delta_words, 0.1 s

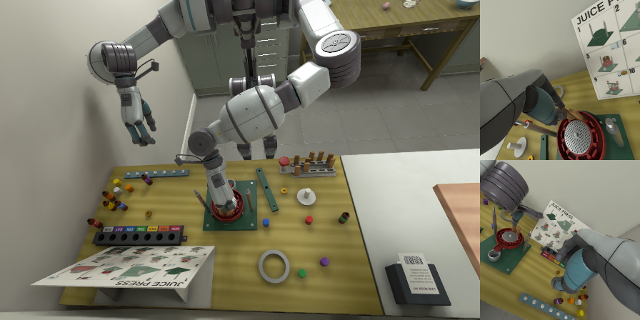R -395 552 513, 0 100 -1, -2 -1 -100, 41, tips 21 27 153, 34 89 154, 9 88 155. L -141 720 295, 4 100 -5, -40 6 92, 0, tips 23 -46 154, 26 -68 156, 9 -56 79. Base. Camera 899, -10 82 56, 99 13 0

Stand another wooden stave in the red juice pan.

R right 0 close 1t500500500i500500500m500500500 L down 6 tipaway 0 open 1t505485495i502518494m500500500 B500500500
